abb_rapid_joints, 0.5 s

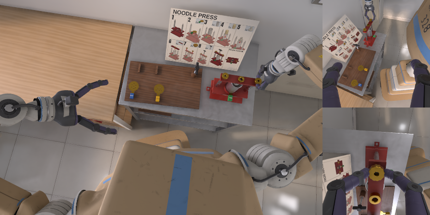R joints 103 75 -119 94 -73 2 -48, 315 -527 1015, 0 0 -100, -92 39 0, 22, tips 0 -19 145, 0 20 145. L joints 99 53 -58 128 -61 34 -172, 289 96 1331, -3 -77 -64, -100 5 -1, 126, tips 0 75 146, 0 -74 147. Torso joints 656. Base. Camera 134 -27 1921, 19 -4 -98, -25 -97 0
T_ROB_R: MoveAbsJ [103.1,75.3,-118.9,94.5,-73.1,2.0,-48.4], vmax, fine, tool0;
T_ROB_R: g_MoveTo 22.4;
T_ROB_R: Set_thumb [0.0,-19.2,145.0];
T_ROB_R: Set_index [0.0,19.9,145.4];
T_ROB_L: MoveAbsJ [99.4,52.6,-58.3,127.7,-60.8,33.8,-171.8], vmax, fine, tool0;
T_ROB_L: g_MoveTo 126.1;
T_ROB_L: Set_thumb [0.0,74.6,146.0];
T_ROB_L: Set_index [0.0,-74.1,146.5];
Set_torso [656.0];
Set_base [0.0,0.0,0.0];

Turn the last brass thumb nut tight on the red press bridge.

T_ROB_R: MoveAbsJ [98.5,75.5,-113.3,94.2,-74.5,0.7,20.5], vmax, fine, tool0;
T_ROB_R: g_MoveTo 7.7;
T_ROB_R: Set_thumb [0.0,6.3,132.9];
T_ROB_R: Set_index [0.0,-16.3,125.6];
T_ROB_L: MoveAbsJ [99.0,52.8,-58.5,128.0,-60.6,33.5,-172.0], vmax, fine, tool0;
Set_torso [658.3];
